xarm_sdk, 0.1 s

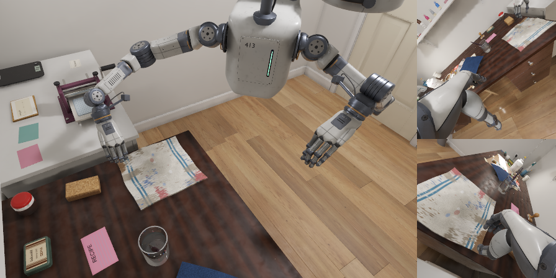R 428 -430 61, 1 1 -100, 68 73 1, 39, tips 15 20 124, 21 74 126, 4 74 125, -12 75 122, -28 77 109. L 398 240 236, 0 1 -100, -69 72 1, 96, tips 15 12 123, 21 -106 124, 4 -106 125, -13 -107 122, -28 -104 102. Camera 1009 53 826, -69 -17 -71, -25 97 1
right.set_servo_cartesian([427.5, -430.5, 60.9, 179.4, -0.1, 136.9])
right.set_gripper_position(349)
right.move_thumb(15.1, 19.6, 124.4)
right.move_index(20.7, 74.0, 125.5)
right.move_middle(4.1, 74.2, 125.4)
right.move_ring(-12.2, 75.3, 121.6)
right.move_little(-27.6, 76.8, 109.0)
left.set_servo_cartesian([397.9, 239.6, 235.6, 179.6, 0.2, -136.1])
left.set_gripper_position(850)
left.move_thumb(15.1, 12.0, 123.1)
left.move_index(21.1, -105.7, 124.2)
left.move_middle(4.0, -106.2, 125.3)
left.move_ring(-12.5, -106.9, 121.5)
left.move_little(-28.1, -104.4, 102.2)

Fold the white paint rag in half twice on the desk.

right.set_servo_cartesian([428.6, -429.6, 43.4, 179.5, -0.1, 136.9])
right.set_gripper_position(350)
right.move_thumb(15.3, 19.3, 124.5)
right.move_index(20.7, 73.9, 125.5)
right.move_middle(4.0, 74.2, 125.4)
right.move_ring(-12.2, 75.2, 121.6)
right.move_little(-27.5, 76.6, 109.0)
